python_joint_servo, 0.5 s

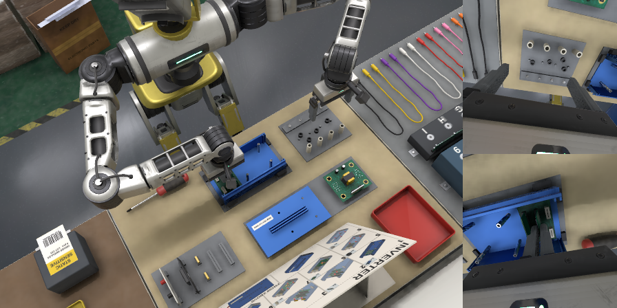R joints 82 26 -90 115 -99 90 -93, 349 -46 45, 0 0 -100, 4 -100 0, 4. L joints 99 76 -94 124 -85 93 -132, 345 305 121, 0 0 -100, 0 -100 0, 110. Torso joints 345. Base. Camera 835 -209 1155, -43 17 -89, 48 87 -7
right.servo_j([1.424, 0.446, -1.574, 2.000, -1.720, 1.568, -1.627])
right.gripper.move(0.004)
left.servo_j([1.736, 1.331, -1.638, 2.173, -1.486, 1.625, -2.298])
left.gripper.move(0.110)
torso.move(0.345)
base.move(0.000, 0.000, 0.000)

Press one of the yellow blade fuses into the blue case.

right.servo_j([1.431, 0.448, -1.567, 2.002, -1.711, 1.574, -1.627])
right.gripper.move(0.019)
left.servo_j([1.735, 1.331, -1.639, 2.173, -1.487, 1.624, -2.298])
